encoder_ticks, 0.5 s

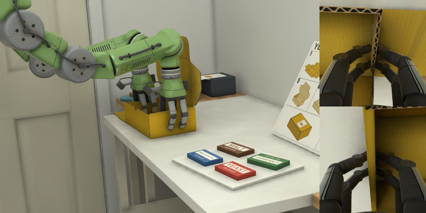R joints -12 11 29 60 137 124 56, 546 -95 31, 0 0 -100, -5 100 0, 5, tips 19 -11 144, 18 10 144, -18 10 143, -18 -10 144. L joints -9 6 20 77 137 122 61, 529 132 19, 9 1 -100, -7 100 0, 0, tips 19 6 146, 18 -8 146, -18 -7 146, -18 8 146. Torso joints 800. Base. Camera 10 -1593 467, 30 92 -23, 94 -33 -7
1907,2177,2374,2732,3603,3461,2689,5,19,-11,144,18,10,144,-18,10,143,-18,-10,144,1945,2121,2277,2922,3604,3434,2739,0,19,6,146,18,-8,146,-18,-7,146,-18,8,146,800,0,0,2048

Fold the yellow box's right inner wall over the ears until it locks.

1906,2183,2364,2726,3612,3448,2696,5,19,-10,144,18,11,144,-18,11,145,-18,-8,143,1946,2121,2269,2919,3612,3422,2746,0,19,-1,143,17,3,141,-19,2,143,-19,-2,142,799,0,0,2048
